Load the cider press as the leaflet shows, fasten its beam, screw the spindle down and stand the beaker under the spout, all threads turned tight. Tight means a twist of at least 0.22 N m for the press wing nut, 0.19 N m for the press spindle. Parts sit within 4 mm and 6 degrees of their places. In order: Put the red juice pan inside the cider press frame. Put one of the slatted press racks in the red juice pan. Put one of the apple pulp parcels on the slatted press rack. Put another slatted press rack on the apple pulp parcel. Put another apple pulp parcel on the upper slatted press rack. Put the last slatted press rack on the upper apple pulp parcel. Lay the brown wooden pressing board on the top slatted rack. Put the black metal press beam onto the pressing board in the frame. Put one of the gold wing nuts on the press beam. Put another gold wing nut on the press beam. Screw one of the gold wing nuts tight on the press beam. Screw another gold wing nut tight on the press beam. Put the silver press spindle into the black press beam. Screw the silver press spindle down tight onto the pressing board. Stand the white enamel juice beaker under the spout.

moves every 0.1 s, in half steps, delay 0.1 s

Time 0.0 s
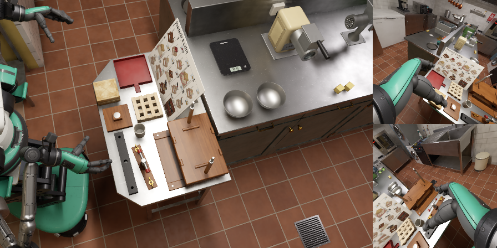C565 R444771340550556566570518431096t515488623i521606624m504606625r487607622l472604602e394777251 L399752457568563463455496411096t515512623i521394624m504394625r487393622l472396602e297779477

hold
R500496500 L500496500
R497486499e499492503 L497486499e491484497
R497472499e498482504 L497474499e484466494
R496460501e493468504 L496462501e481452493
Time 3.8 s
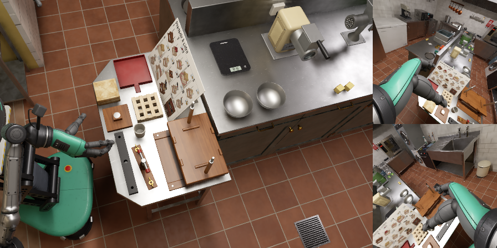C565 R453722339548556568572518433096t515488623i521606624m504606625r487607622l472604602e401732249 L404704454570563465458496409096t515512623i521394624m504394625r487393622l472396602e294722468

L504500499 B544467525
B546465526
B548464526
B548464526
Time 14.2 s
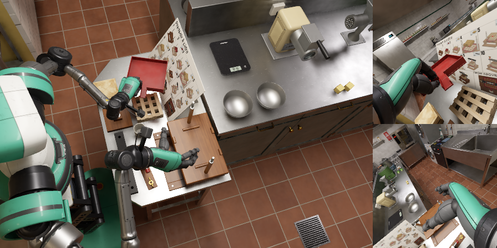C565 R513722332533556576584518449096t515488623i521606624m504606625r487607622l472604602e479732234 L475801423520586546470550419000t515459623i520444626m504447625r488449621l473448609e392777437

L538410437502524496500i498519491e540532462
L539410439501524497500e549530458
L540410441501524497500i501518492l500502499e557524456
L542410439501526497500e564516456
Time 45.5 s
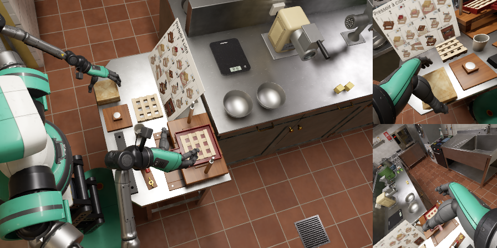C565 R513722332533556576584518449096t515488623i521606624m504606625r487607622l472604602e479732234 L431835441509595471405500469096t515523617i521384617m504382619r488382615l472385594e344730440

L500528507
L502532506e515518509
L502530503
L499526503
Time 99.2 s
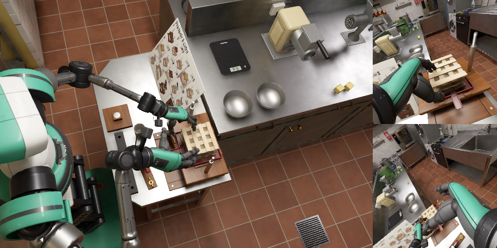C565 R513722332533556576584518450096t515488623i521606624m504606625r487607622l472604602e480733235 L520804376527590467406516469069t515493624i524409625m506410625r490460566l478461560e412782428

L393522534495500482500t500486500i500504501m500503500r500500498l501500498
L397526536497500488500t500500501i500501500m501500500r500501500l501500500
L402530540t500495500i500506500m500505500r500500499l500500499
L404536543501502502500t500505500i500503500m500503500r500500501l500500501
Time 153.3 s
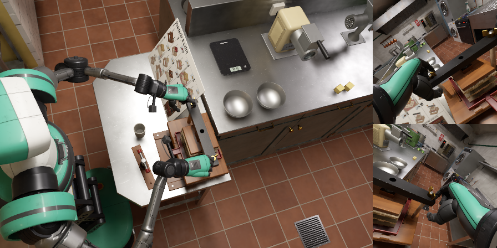C565 R540788336529594519593468516027t515517624i516575625m507543574r490540566l479539560e475767243 L523788394534594492407532485031t515482624i515417626m507457574r490460566l478461560e410780431

R486494504
hold
hold
hold
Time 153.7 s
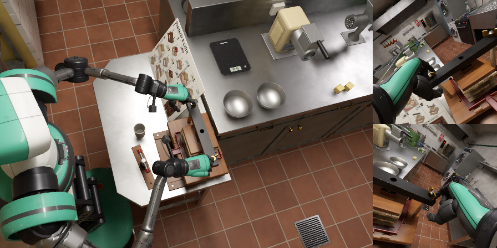C565 R540788336529594519593468516028t515517624i515576625m507543574r490540566l479539560e476767243 L523788394534594492407532485030t515482624i515417626m507457574r490460566l478461560e410780431

hold
hold
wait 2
R486494504 L490498499
R484494505 L502498496
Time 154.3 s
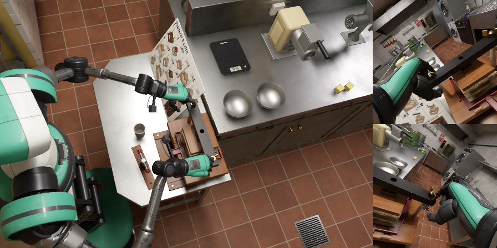C565 R540788336529594519593468516028t515517624i515576625m507543574r490540566l479539560e476767243 L523788394534594492407532485030t515482624i515418626m507457574r490460566l478461560e410780431

L499500496i503534491
hold
hold
L486502497i504527492
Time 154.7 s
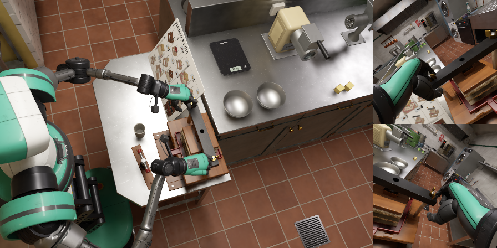C565 R539788337529594519593468516028t515517624i515577625m507543574r490540566l479539560e476768243 L525788394534594492407533485026t515482624i514426625m507457574r490460566l478461560e413780429

Li504526492
Ri500498501
Li504525493
R490494499i500498500 Li504524493
R488492500
R490492499 Li504523494
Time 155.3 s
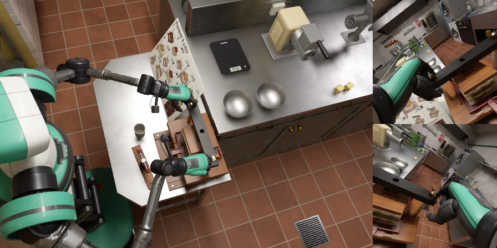C565 R538787337529594519593468516027t515517624i515576626m507543574r490540566l479539560e476768243 L526788394535593492407533485025t515482624i514427625m507457574r490460566l478461560e413780429

Li503523494
Li503522494
R493496500
Li503521495
R490496507
R485496521 Li503520495
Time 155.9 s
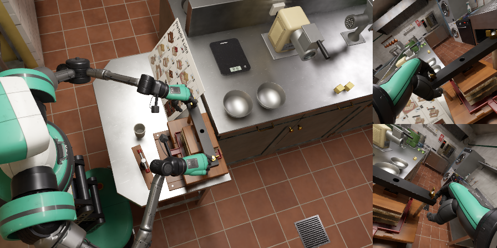C565 R538787337529594519593468516027t515517624i515576626m507543574r490540566l479539560e476767243 L525788394535593492407533485025t515482624i515427625m507457574r490460566l478461560e413780429

R487496535i501499499
R496496538 Li503520496
R512496533 Li502519496
R522498524
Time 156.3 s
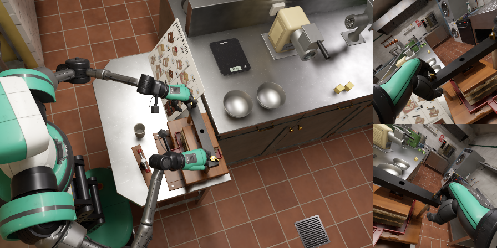C565 R537787342529594519593468516026t515517624i515574625m507543574r490540566l479539560e477768248 L525788394535594492407533485026t515482624i515426625m507457574r490460566l478461560e413780429

R526496514i501503501 Li502519496
R520498506
R515498497i500505501 Li502519496
R515498493i499508501 Li502519496
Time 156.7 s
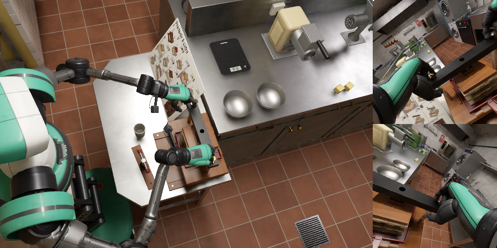C565 R542787346529594519593468516024t515517624i516570624m507543574r490540566l479539560e479768252 L525788394535593492407533485026t515482624i515425626m507457574r490460566l478461560e413780429

R513500491i499511501 Li502519496
Ri498514501
Ri498517502
Ri497519502
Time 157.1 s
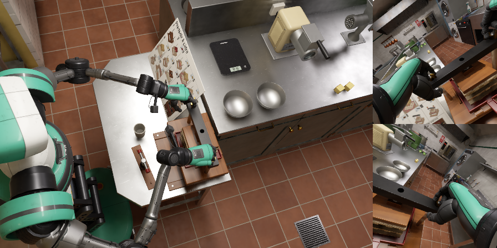C565 R543786346529594519593467517023t515517624i517567624m507543574r490540566l479539560e479768252 L525788394535593492407533485027t515482624i515424626m507457574r490460566l478461560e413780429

Ri497520501 Li502519495
Ri497521501
Ri497522500
R511500491i497524500
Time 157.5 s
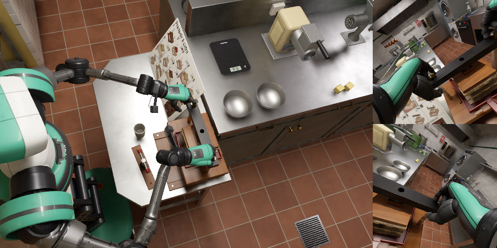C565 R543786346529594519593467517023t515517624i516568625m507543574r490540566l479539560e479768252 L525788394534594492407533485027t515482624i515423625m507457574r490460566l478461560e413780429

Ri497525499
Ri497526499
Ri496527499
Ri496528499
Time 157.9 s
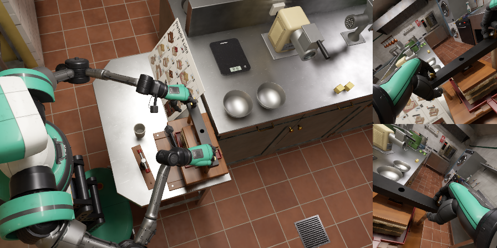C565 R543786346529594519593468517024t515517624i516570625m507543574r490540566l479539560e479768252 L524788394534594492407533485027t515482624i515423625m507457574r490460566l478461560e413780429

Ri496529499 Li503521496
R507500493i496530498 L500498500
R492500495i496531498 L509496503
R482498495i496530497 L515488505
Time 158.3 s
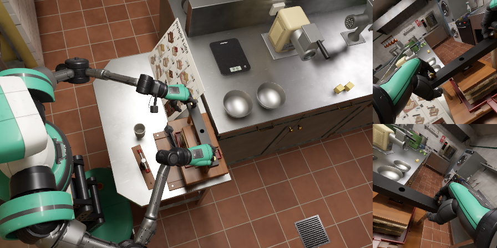C565 R542787346529594519593468517025t515517624i515572625m507543574r490540566l479539560e479768252 L525788394534594492407533485027t515482624i516424625m507457574r490460566l478461560e413780429

R480490491i497526497 L510480505i501517496
R483480489 L505474504i500511496
R490474488i499514498 L497470502i500506498
R493472490i499508499 L494476494498500497500i499503498
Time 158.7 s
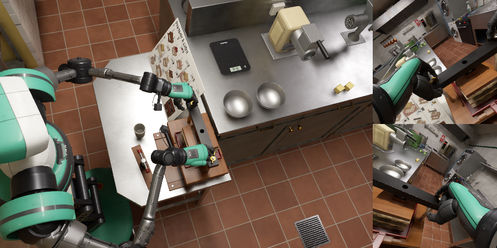C565 R538786345529594519593468517034t515517624i513590625m507543574r490540566l479539560e479768251 L528785395534594492407532485021t515482624i517435624m507457574r490460566l478461560e416778429

R497472495i501492501 L494490480492498495500i499494502
R499478491502500499500i502480502 L493508459485498495500t500499500i498492503
R500484478502498499500i502480502 L486518442478496493500t500495500i499496502l500500499
R496490457505498497500 L473528429475496490500t500497500i499495501l501500500
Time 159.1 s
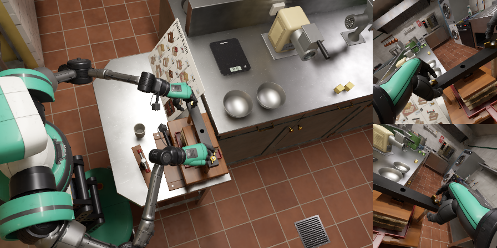C565 R537781344530594519593467516034t515517624i513589625m507543574r490540566l479539560e479766250 L526783391536592487408534482022t515482624i516434624m507457574r490460566l478461560e415780428

R493486438507496493500e469494430 L456534426471496488500t500497501
R491486417509494492500e454488411 L440538427469498489500i500496501
R492484407509492492500e442472397 L428542437471498492500t500499500
R496484402509492492500 L423546448473498496500
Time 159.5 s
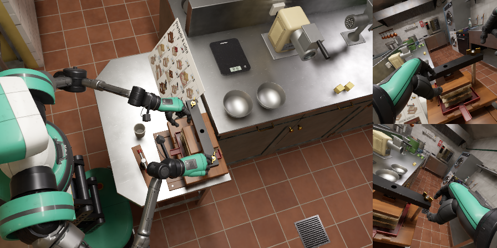C565 R537778332533591524591463517028t515517624i515577626m507543574r490540566l479539560e474764237 L519789376543585471411536473020t515479625i515430625m507457574r490460566l479461559e407789422

R502486401509490492500 L421550456475498502500
R509492404506490494500 L420556461477498508500e421520492
R517496408503490498500 L422558465479500511500
R520504418500490500500 L426564467483500514500
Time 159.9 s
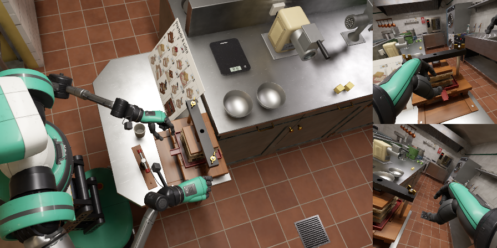C565 R537776313536588531588457520028t515517624i515577626m507543574r490540566l479539560e460753216 L503798366544579457411530465020t515478624i515429626m507457574r490460566l479461559e390796419

R522512431497492502500 L432568468483498518500
R518516450496494501500 L438570467484498520500
R513516465497494502500 L448572467487498520500
R509512480 L459568470488498518500
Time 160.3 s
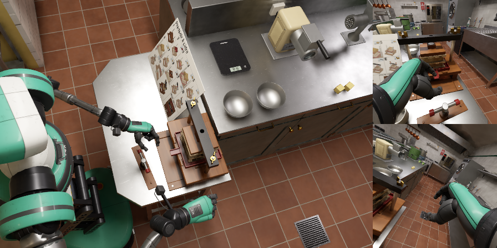C565 R541777299534588532587457526028t515517624i515577626m507543574r490540566l479539560e451743209 L488812359536577448409516461020t515478624i515429626m507457574r490460566l479461559e376797417

R503506491 L468560473489498517500
L479546478492498513500
R500500500 L489532486494498509500
L495518492
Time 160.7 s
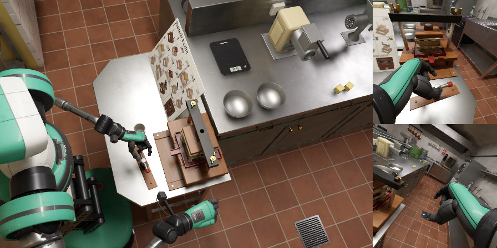C565 R542779296533589532587458528028t515517624i515577626m507543574r490540566l479539560e450742208 L481824353528577442409502459020t515478624i515429626m507457574r490460566l479461559e371799412

L498508497
Le503498505
hold
R500500500
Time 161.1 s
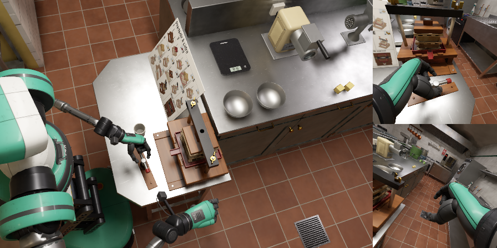C565 R542779296533589532587458527028t515517624i515577626m507543574r490540566l479539560e450742208 L480826352527576441409500459020t515478624i515429626m507457574r490460566l479461559e370799411

hold
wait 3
R503502501
R506504501
R506504501
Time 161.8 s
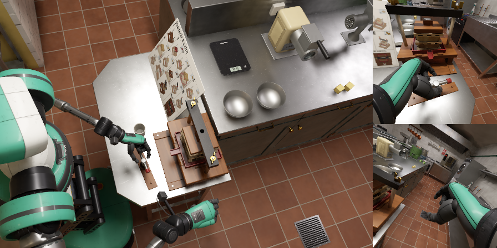C565 R542779296533589532587458527028t515517624i515577626m507543574r490540566l479539560e450742208 L480826352527576441409500459020t515478624i515429626m507457574r490460566l479461559e370799412

hold
hold
hold
L500510500
L500520500498498501500
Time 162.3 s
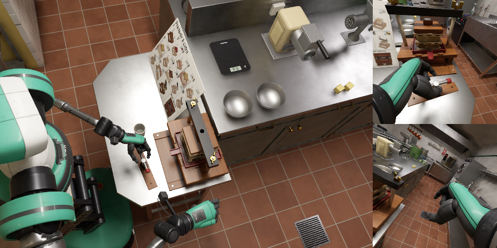C565 R543780296533589532587458527028t515517624i515577626m507543574r490540566l479539560e451743208 L480826352527576441409500459020t515478624i515429626m507457574r490460566l479461559e370799412

L499526498
L499526498
L499522498
L500516500
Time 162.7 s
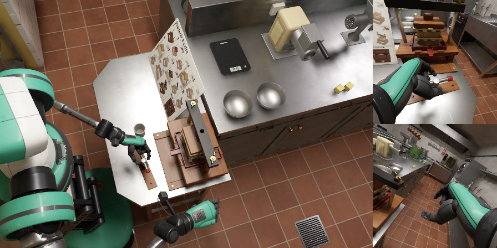C565 R543780296533589532587458527028t515517624i515577626m507543574r490540566l479539560e451743208 L480831351527576441409500458020t515478624i515429626m507457574r490460566l479461559e370800411

hold
hold
Lt500497500i500504500
Lt500495500i500506500
